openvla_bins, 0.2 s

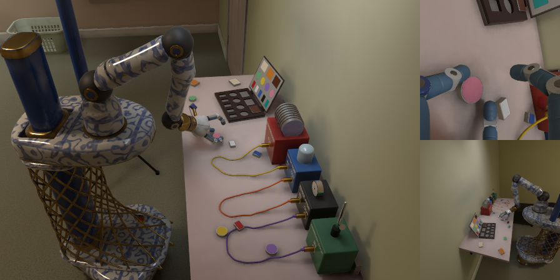R 34 -41 1540, 70 14 70, 71 4 -71, 55, tips 0 -35 146, 31 18 147, -31 18 147. Base. Camera 1002, 0 -76 -65

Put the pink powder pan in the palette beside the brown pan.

128 132 132 128 128 128 99 128 129 128 127 127 128 128 128 128 128 128 128
